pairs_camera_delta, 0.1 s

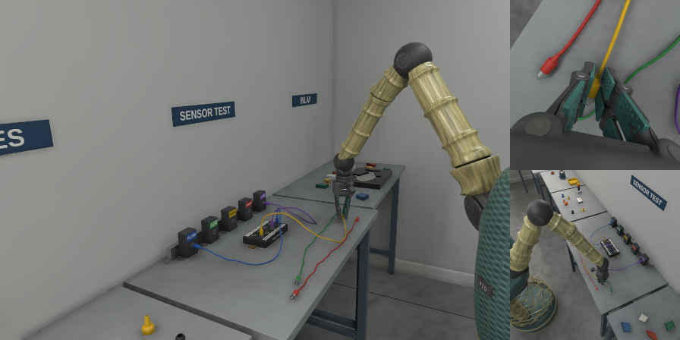R 380 189 1533, 3 97 24, -100 2 2, 13. Base. Camera 590, -4 -97 -23

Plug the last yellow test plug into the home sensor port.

position x=-8 y=-49 z=-14 rotation rx=-0.1 ry=-3.2 rz=-1.0 grip=-13
